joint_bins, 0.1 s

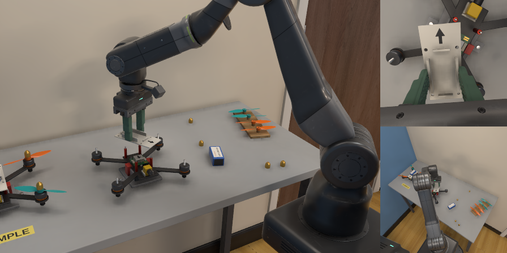R joints -41 40 76 0 63 15, 512 304 111, 1 0 -100, -43 90 0, 42. Torso joints 417. Camera -379 734 624, 74 -51 -45, -56 -83 3

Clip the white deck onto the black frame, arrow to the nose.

125 126 133 127 125 159 75 128
